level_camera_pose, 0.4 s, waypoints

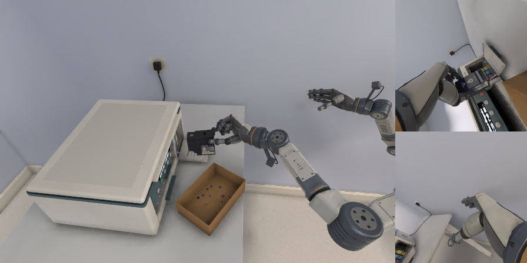R 456 580 833, -98 19 5, 4 -2 100, 96, tips 15 -12 123, 21 106 124, 4 106 125, -13 107 122, -28 104 102. L 12 537 591, -98 21 -1, 1 0 -100, 18, tips 16 -25 124, 15 -70 125, 7 -45 63, -10 -42 56, -22 -42 51. Camera 1448, -4 65 76, 100 7 0
R614645458402519505504498600096t500500500i500500500m500500500r500500500l500500500 L503634398402521499501500400018t500500500i500500500m500500500r500500500l500500500

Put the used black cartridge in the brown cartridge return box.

L509630361404521481519500402003t503466486i506537484m500501501l501501500
